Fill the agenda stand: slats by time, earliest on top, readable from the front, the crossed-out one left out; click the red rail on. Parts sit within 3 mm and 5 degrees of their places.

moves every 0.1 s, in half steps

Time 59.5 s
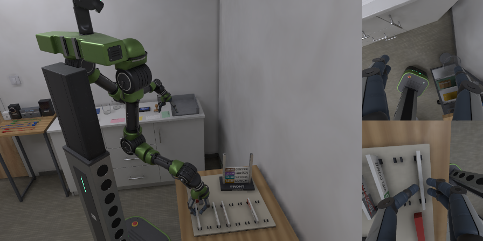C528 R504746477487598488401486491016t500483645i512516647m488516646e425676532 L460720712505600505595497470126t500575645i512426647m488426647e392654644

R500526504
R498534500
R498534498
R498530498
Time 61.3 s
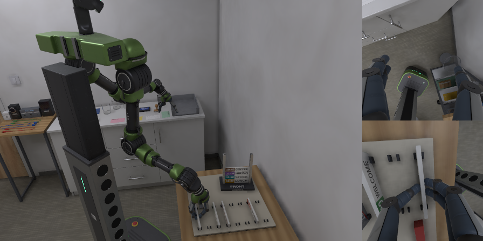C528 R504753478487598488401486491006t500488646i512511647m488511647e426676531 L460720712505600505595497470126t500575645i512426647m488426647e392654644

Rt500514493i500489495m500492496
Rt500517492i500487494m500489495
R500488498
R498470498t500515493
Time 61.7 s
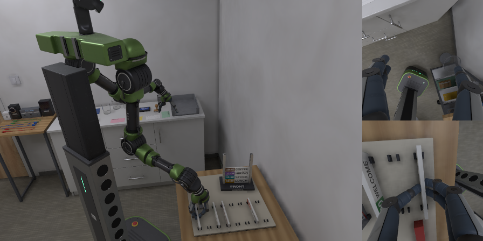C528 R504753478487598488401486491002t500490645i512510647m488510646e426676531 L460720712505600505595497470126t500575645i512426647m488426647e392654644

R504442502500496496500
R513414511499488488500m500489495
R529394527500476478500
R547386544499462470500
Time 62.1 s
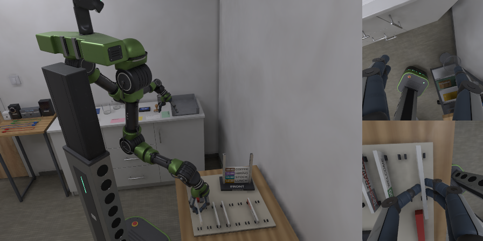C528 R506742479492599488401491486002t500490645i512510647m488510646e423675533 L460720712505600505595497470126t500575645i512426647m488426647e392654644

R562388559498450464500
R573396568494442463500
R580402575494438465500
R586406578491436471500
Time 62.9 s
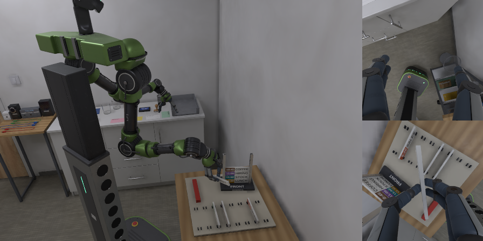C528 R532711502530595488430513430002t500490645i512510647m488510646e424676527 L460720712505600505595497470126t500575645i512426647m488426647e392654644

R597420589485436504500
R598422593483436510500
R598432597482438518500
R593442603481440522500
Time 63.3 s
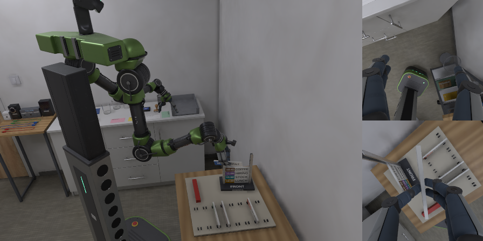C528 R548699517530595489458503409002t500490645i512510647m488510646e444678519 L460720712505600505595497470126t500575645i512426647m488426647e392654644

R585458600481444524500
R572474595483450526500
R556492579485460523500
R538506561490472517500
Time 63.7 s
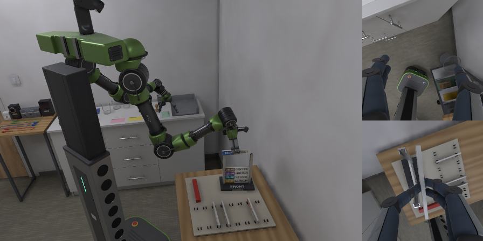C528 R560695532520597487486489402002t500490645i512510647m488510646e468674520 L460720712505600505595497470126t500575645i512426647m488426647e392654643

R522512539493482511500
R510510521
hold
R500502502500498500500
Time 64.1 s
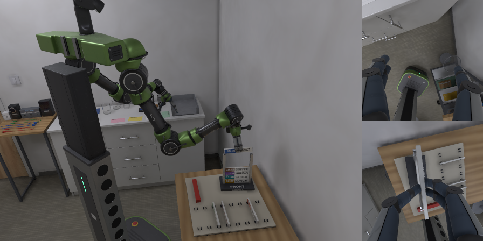C528 R563696537516598485494486401002t500490645i512510647m488510646e474672522 L460720712505600505595497470126t500575645i512426647m488426647e392654643

hold
hold
R498498500
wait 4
R496496500
hold
hold
R496498500
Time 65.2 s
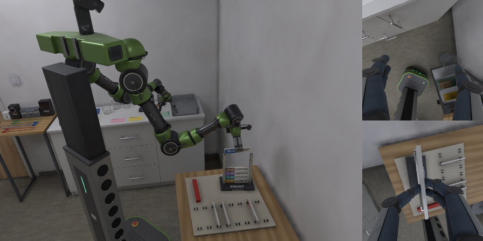C528 R563696537516598485495486401002t500490645i512510647m488510646e474672522 L460720712505600505595497470126t500575645i512426647m488426647e392654643

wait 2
R496504500500502500500
R496512498502504500500
R496520498
R496524498
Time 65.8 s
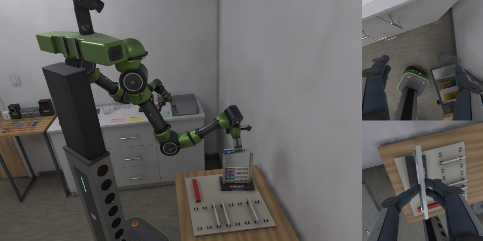C528 R563698537515598485493486401002t500490645i512510647m488510646e473673522 L460720712505600505595497470126t500575645i512426647m488426647e392654643

R494524499t500514494i500487494m500488495
R494524499500500502500
R496526500500500504500
R498528500499500508500
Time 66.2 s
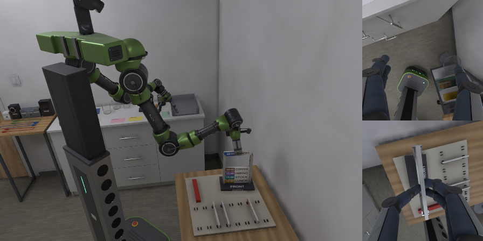C528 R563702537515598486493486401002t500490645i512510646m488510646e472673522 L460720712505600505595497470126t500575645i512426647m488426647e392654643

R498538500501500508500
R498548500501500508500
R498564500
R498572500
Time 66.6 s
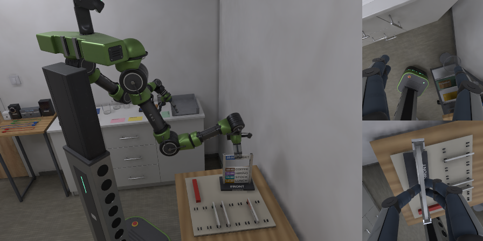C528 R563710537510598486494486401002t500490645i512510646m488510646e472673522 L460720712505600505595497470126t500575645i512426647m488426647e392654643

R498574498
R496566498500500500500
R496548498
R496528500
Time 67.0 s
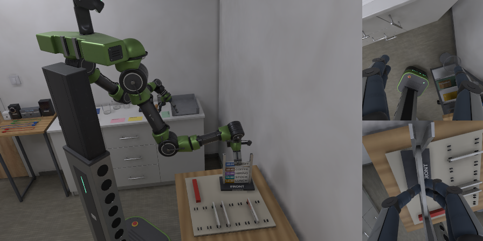C528 R563720537510599486494486401002t500490645i512509646m488510646e471673522 L460720712505600505595497470126t500575645i512426647m488426647e392654643

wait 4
Rt500507497i500493497m500494497
Rt500501500i500499500m500499500
Rt500498500i500502500m500502500
Rt500497500i500503500m500503500
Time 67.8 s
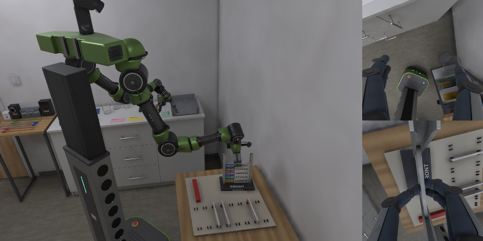C528 R563722537510598486494486401005t500489645i512511647m488511646e470673522 L460720712505600505595497470126t500575645i512426647m488426647e392654643

Rt500496500i500504500m500504500
hold
Rt500497500i500503500
hold
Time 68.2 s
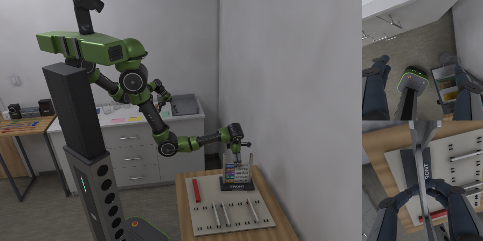C528 R563722537510599486494486401013t500485645i512515647m488515646e470673522 L460720712505600505595497470126t500575645i512426647m488426647e392654643

R498488500t500498500m500501500
R498468500i500501500
R499450488503506494500m500501500
R501438470508516487500
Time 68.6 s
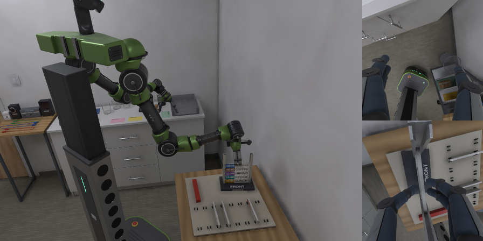C528 R563718537511598486492487401015t500483645i512516647m488515646e471673522 L460720712505600505595497470126t500575645i512426647m488426647e392654643

R504452442515534475500
R508480412522550464500
R512512391527566461500
R513534379528576463500
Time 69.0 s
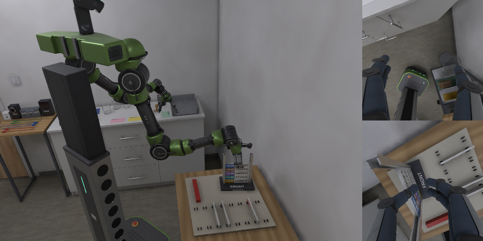C528 R565715524525597493465502406015t500483645i512516647m488516646e462676518 L460720712505600505595497470126t500575645i512426647m488426647e392654643

R518548377525582473500
R519558379522584482500
R521566384517586494500
R523570386510588503500
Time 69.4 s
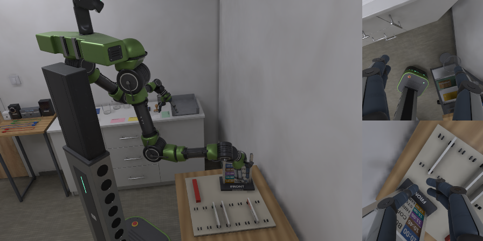C528 R569724505530595492428517432016t500483645i512516647m488516646e455677517 L460720712505600505595497470126t500575645i512426647m488426647e392654644

R524574392500586514500
R525574400489584523500
R524574414483578528500
R524570430477568530500
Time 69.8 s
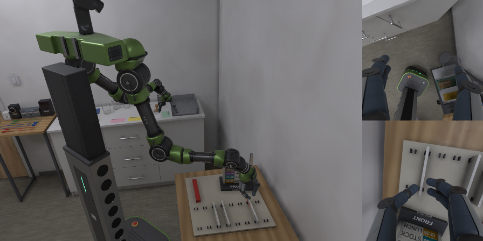C528 R572736489511597478405504470016t500483645i512516647m488516646e463675515 L460720712505600505595497470126t500575645i512426647m488426647e392654643

R520562450475554525500
R514554467480536520500
R506540483485522512500
R501524490
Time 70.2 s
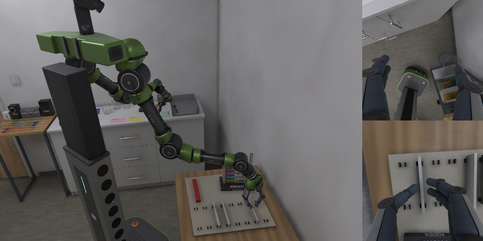C528 R574745483495595468401491490016t500483645i512516647m488516646e475672514 L460720712505600505595497470126t500575645i512426647m488426647e392654643

R498510496496504502500
hold
hold
hold
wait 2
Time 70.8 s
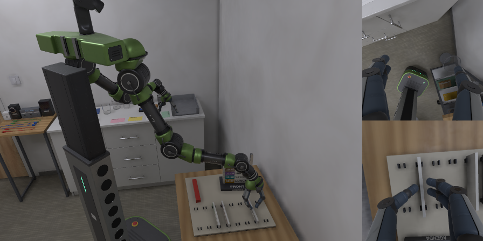C528 R574746483494594467401491491016t500483645i512516647m488516646e476671514 L460720712505600505595497470126t500575645i512426647m488426647e392654643

R497500506
R499502510
R499514510
R499524506
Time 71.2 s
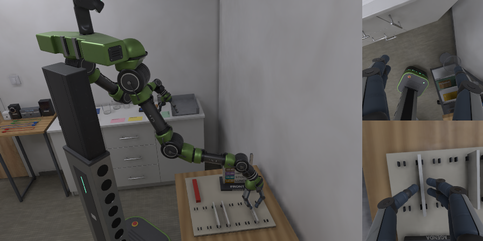C528 R574747484494594467401491491016t500483645i512516647m488516646e477671514 L460720712505600505595497470126t500575645i512426647m488426647e392654643

R498532502
R498532500
R498526500
R498520500
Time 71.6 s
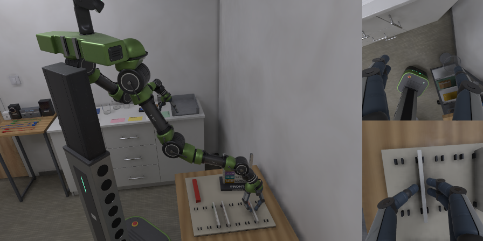C528 R574752484494594467401491491016t500483645i512516647m488516646e478670514 L460720712505600505595497470126t500575645i512426647m488426647e392654643

hold
hold
hold
hold
Rt500504500i500495500m500496500
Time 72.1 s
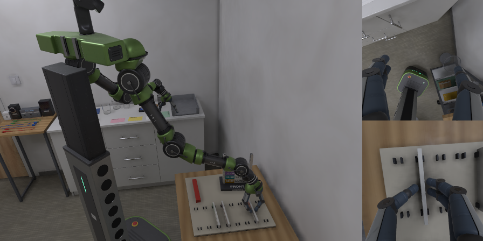C528 R574753484494594467401491491015t500483645i512516647m488516646e479670514 L460720712505600505595497470126t500575645i512426647m488426647e392654643

Rt500505500m500495500
Ri500495500
Rt500505500i500494500m500495500
Rt500505500i500494500m500495500
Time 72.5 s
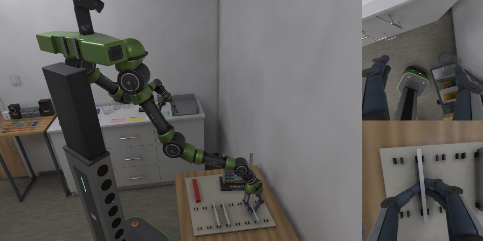C528 R574753484494594467401491491006t500488646i512511647m488511647e479670514 L460720712505600505595497470126t500575645i512426647m488426647e392654643

Rt500499500i500499500m500495500
Rt500503498i500496498m500498499
R498500500t500510495i500492496m500494497
R498500500t500516492i500488494m500490494
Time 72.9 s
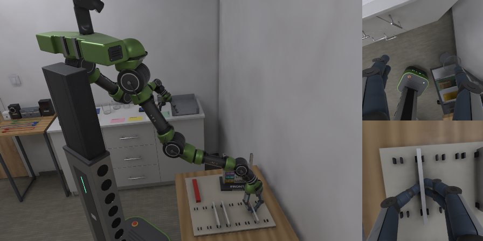C528 R574753485494594467401491491003t500488645i512509647m488509646e479670514 L460720712505600505595497470126t500575645i512426647m488426647e392654643

Rt500517493m500489495
R498494500t500515493i500488494
R498476500
R496452502502498498500
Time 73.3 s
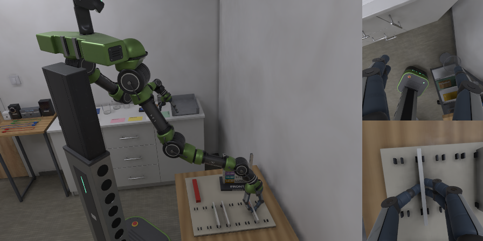C528 R574752485494594467401491491002t500490645i512509646m488509646e479670514 L460720712505600505595497470126t500575645i512426647m488426647e392654643

R493420509507488493500
R489394523513476487500
R483378542521458478500
R477374560523442472500
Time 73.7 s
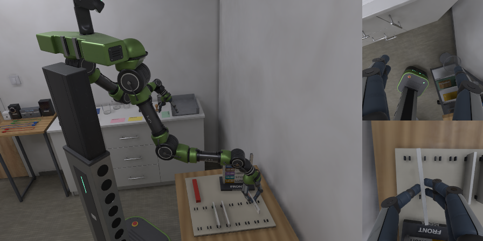C528 R573737489505596474403499478002t500490645i512509646m488509646e470673515 L460720712505600505595497470126t500575645i512426647m488426647e392654643

R473376576521430470500
R472380587515424470500
R475384596507420475500
R477390602500418480500
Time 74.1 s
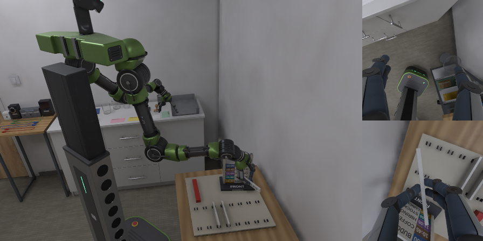C528 R570720500526596486417515446002t500490645i512509646m488509646e457677516 L460720712505600505595497470126t500575645i512426647m488426647e392654643

R478392606491416487500
R478398610483416492500
R477404612476416497500
R478416610472420501500
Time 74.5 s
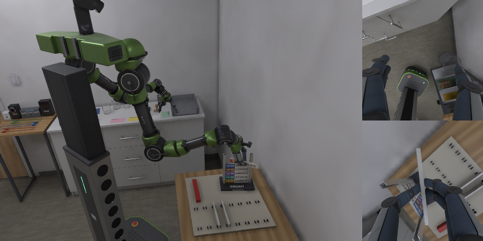C528 R567702520536593494455512412002t500490645i512509646m488509646e455677518 L460720712505600505595497470126t500575645i512426647m488426647e392654644

R478434604469426505500
R479456594469436505500
R482478574473450503500
R486496555480464502500
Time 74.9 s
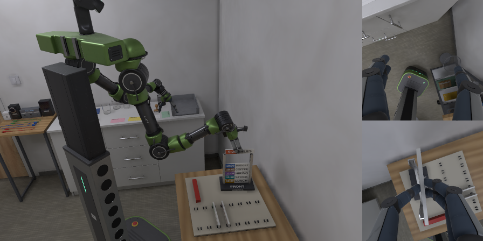C528 R564696534537592491487495401002t500490645i512509646m488509646e460676520 L460720712505600505595497470126t500575645i512426647m488426647e392654643

R490504533488478503500
R494504517494488501500
R497502506498494502500
R498500502
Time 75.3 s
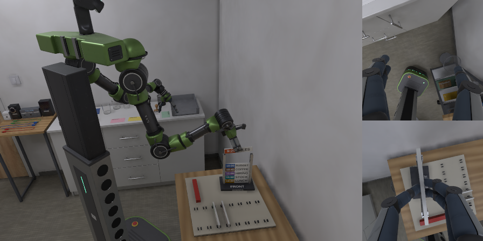C528 R563696537537592490494491401002t500490645i512509646m488509646e461676521 L460720712505600505595497470126t500575645i512426647m488426647e392654643

hold
hold
R496506500500502500500
R496512498
R496520498i500488495m500488495
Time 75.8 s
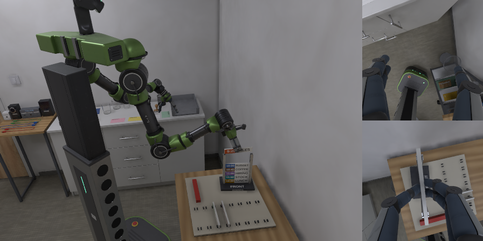C528 R563697537537592490494491401002t500490645i512509646m488509646e461676521 L460720712505600505595497470126t500575645i512426647m488426647e392654643

R496522498500502500500
R494524497
R492526499500502502500
R494526499500500504500
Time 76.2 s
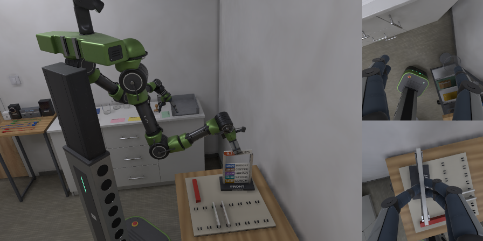C528 R563701537537592489493491401002t500490645i512509646m488509646e460676521 L460720712505600505595497470126t500575645i512426647m488426647e392654643

R498528500499500508500
R500538500501500510500
R500548500501500508500
R500554498
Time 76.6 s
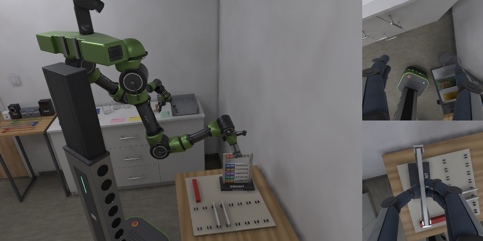C528 R563707537532594489493491401002t500490645i512509647m488509646e461676521 L460720712505600505595497470126t500575645i512426647m488426647e392654643

R498554498500500502500
R498542500
R498526500
R498512500
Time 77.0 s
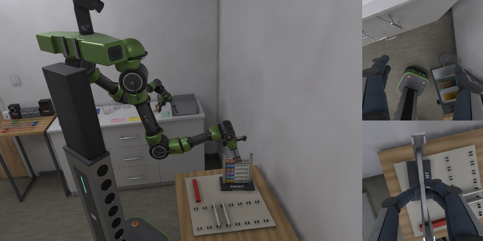C528 R563714537531594489494491401002t500490645i512509647m488509646e460676521 L460720712505600505595497470126t500575645i512426647m488426647e392654643

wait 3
Rt500507497i500494497m500494497
Rt500501500i500499500m500499500
Rt500498500i500502500m500502500
Rt500497500i500503500m500503500
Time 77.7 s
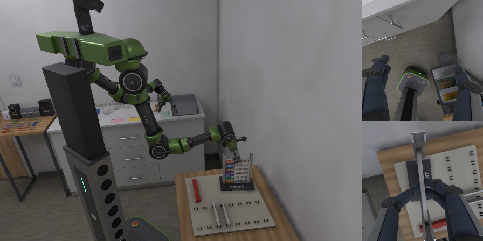C528 R563715537531594489494491401005t500488645i512511647m488510647e459676521 L460720712505600505595497470126t500575645i512426647m488426647e392654643

Rt500496500i500504500m500504500
hold
Ri500503500m500503500
Ri500502500m500502500
